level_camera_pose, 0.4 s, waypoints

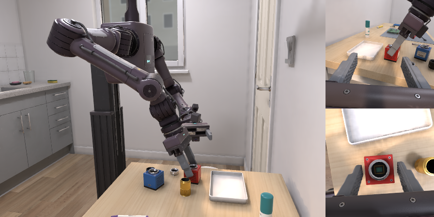R 79 346 747, 40 90 -14, -33 0 -94, 58. L 128 305 928, 3 0 -100, -100 0 -3, 74. Camera 1187, -1 20 98, 100 3 0
R520587437540590486467500406058 L532576482503500400400500497074

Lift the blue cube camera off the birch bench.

R520584437540591486467500406058
